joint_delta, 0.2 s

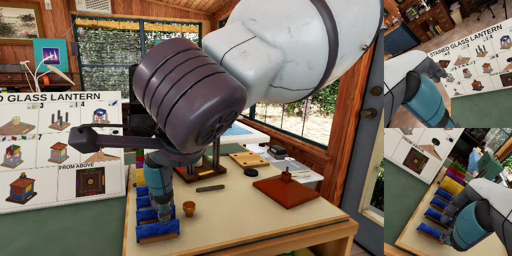R joints -16 140 59 137 68 -83 118, 609 -117 78, 7 -3 -100, 93 -37 7, 13, tips 21 41 153, 34 75 155, 9 75 155. L joints 142 45 -68 104 78 -100 55, 739 171 348, 0 0 -100, -100 0 0, 119, tips 22 14 152, 30 -130 154, 6 -130 154. Torso joints 285. Base. Camera 319 20 311, 79 -55 -26, -57 -82 0

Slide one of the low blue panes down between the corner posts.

R466493516503477483504499t500500500i500500500m500500500 B500500500
